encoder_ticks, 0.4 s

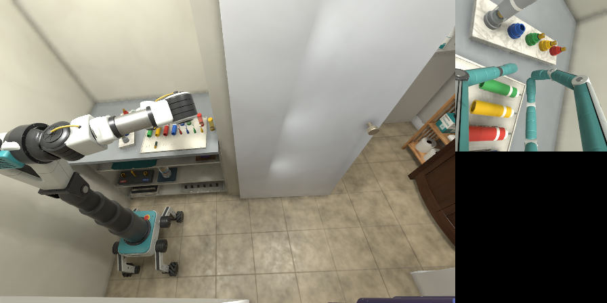R joints 103 75 -146 128 14 -8 104, 493 -163 160, 46 61 -64, 87 -16 47, 17, tips 0 -31 199, 6 3 199, -6 3 200. Torso joints 477. Base. Camera -407 -776 998, 59 7 -81, -2 -100 -9
3216,2901,390,3507,2212,1957,3233,17,0,-31,199,6,3,199,-6,3,200,477,0,0,2048

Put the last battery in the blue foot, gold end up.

3241,2911,489,3649,2625,1543,2724,17,0,-31,199,5,3,199,-5,3,199,477,0,0,2048
